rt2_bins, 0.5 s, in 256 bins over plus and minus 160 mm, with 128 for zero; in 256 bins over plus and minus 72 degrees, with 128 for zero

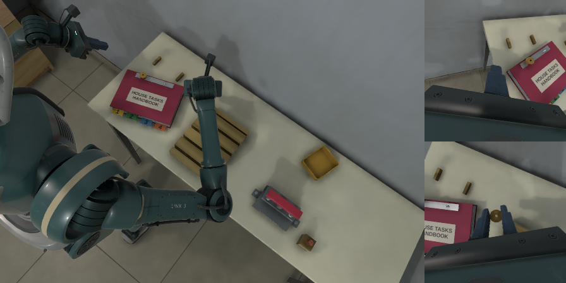R 511 -177 899, 42 28 -86, 57 -82 1, 22. L 432 168 926, 62 -33 -71, -46 -89 1, 0. Base. Camera 98 -436 1755, 31 14 -94, 57 -82 6

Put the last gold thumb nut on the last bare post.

0 116 177 128 128 129 163 255 128 128 128 128 128 128 254 128 128 128
